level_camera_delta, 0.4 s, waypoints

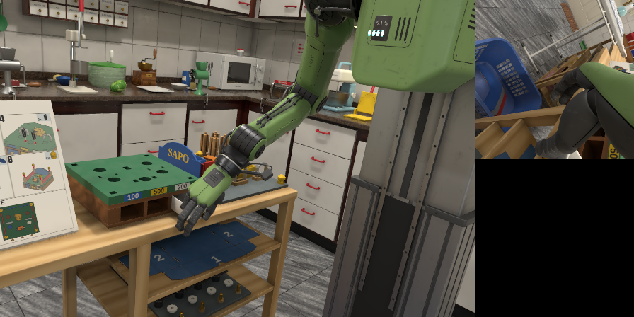R -52 397 797, -29 93 24, -52 5 -85, 68, tips 16 6 124, 24 88 125, 6 88 125, -10 41 66. Base. Camera 1225, 3 28 96, 99 -12 0

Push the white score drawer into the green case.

R461498537503510499501t498500500i500500500m500500500r500500500 B500500500
